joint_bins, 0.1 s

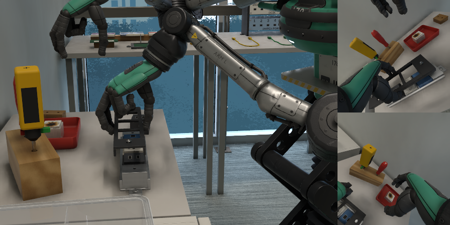R joints 65 43 -46 112 43 -96 52, 539 -164 224, 1 0 -100, 100 -7 1, 64, tips 15 7 125, 23 86 126, 6 86 125, -10 41 66, -22 39 60. L joints 41 13 -49 109 13 -91 40, 481 -27 94, 0 0 -100, -97 24 0, 51, tips 15 -14 124, 24 -80 125, 6 -80 126, -10 -43 56, -22 -42 51. Torso joints 259. Base. Camera 690 822 394, -31 -90 -30, -94 33 -1

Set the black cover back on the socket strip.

128 128 128 128 128 128 128 170 128 128 128 128 128 128 128 128 128 128 128 128 128 128 128 125 127 124 127 124 131 131 95 128 128 128 128 128 128 128 128 128 128 128 128 128 128 128 128 128 128 128
